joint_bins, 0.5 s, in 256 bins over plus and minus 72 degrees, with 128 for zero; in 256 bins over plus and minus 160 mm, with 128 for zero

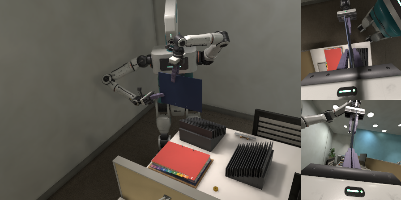R joints 25 69 -74 127 46 46 -3, 356 -78 1066, 43 80 42, 88 -48 0, 2. L joints 133 17 -102 81 -40 91 -55, 400 9 1198, -9 -19 -98, -88 47 0, 19. Torso joints 370. Base. Camera 1846 84 1891, -86 -14 -50, -11 99 -11

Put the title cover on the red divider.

128 128 128 128 128 128 128 0 129 128 129 126 128 130 128 39 128 128 128 128
